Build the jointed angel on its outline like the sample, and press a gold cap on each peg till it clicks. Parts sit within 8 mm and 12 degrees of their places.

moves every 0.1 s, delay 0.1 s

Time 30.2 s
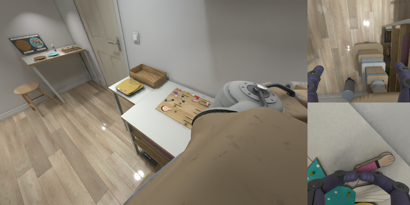C544 R651642329500600501494499600000t500491629i500508630e616547295 L407544263500600500565500576126t500575646i500426647e428476206 E450545

hold
hold
hold
hold
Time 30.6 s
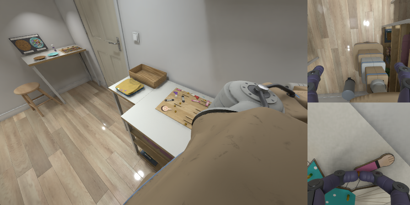C544 R650642329501600501494499600000t500491629i500508630e616547295 L407544263500600500565500576126t500575646i500426647e429476206 E450545

hold
R500500499
hold
hold
hold
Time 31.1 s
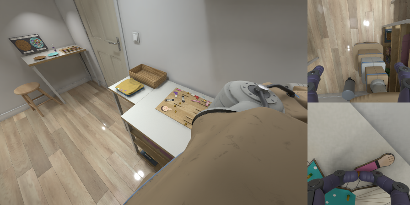C544 R651642329501600501494499600000t500491629i500508630e616548296 L407544263500600500565500576126t500575646i500426647e429476206 E450545

Rt500508495i500486491
Rt500500501i500499500
Rt500498500i500502500
R499499499t500496500i500504500
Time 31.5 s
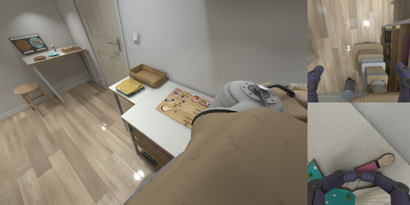C544 R651642329501600501494499600000t500491630i500508630e616548296 L407544263500600500565500576126t500575646i500426647e429476206 E450545

Rt500492500i500509500
Rt500492500i500509500
Ri500509500
Rt500499500
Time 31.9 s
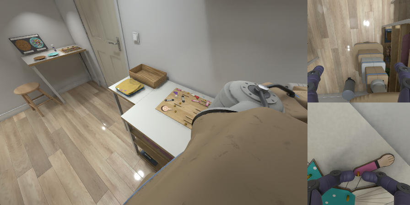C544 R650642329501600501494499600016t500483630i500515630e615548295 L407544263500600500565500576126t500575646i500426647e429476206 E450545

Ri500501500
Ri500498501
hold
Rt500501500
Ri500498500
R500498499
R500493499
